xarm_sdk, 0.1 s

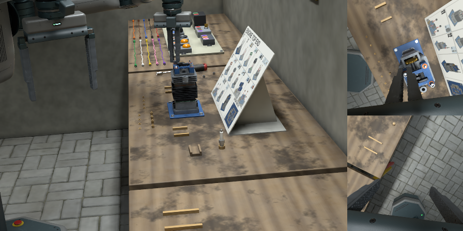R 732 -404 348, 0 0 -100, -64 -77 0, 128. L 619 396 193, 0 0 -100, 96 27 0, 9. Base. Camera 1492 -1370 734, -42 83 -36, 90 43 -6
right.set_servo_cartesian([731.9, -404.2, 348.0, -179.8, 0.2, -40.1])
right.set_gripper_position(850)
left.set_servo_cartesian([619.0, 395.9, 192.8, -179.8, 0.1, 105.8])
left.set_gripper_position(61)
base.move(0.0, 0.0, 0.0)

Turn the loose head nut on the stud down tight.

right.set_servo_cartesian([731.8, -404.1, 348.3, -179.8, 0.2, -40.1])
left.set_servo_cartesian([622.2, 395.9, 192.7, -179.8, 0.1, 70.3])
left.set_gripper_position(0)
base.move(0.1, 0.1, 0.0)
